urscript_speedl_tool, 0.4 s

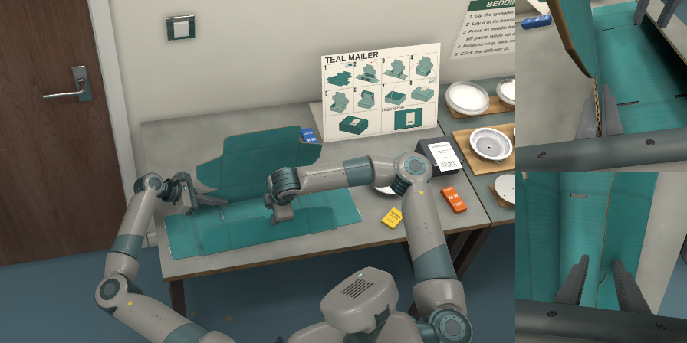R 126 1558 1072, -6 96 28, 22 28 -93, 40. L -27 1602 1147, 83 52 21, 25 0 -97, 3. Base. Camera 1623, 4 78 62, 100 -5 0

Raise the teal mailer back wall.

speedl(in_tool([0.075, 0.059, -0.095, -0.16, -0.14, 0.00]), a=5) # right
rq_move(178) # right
speedl(in_tool([0.000, 0.000, 0.000, 0.00, 0.00, 0.00]), a=5) # left
rq_move(255) # left
set_base([0.000, 0.000, 0.000])
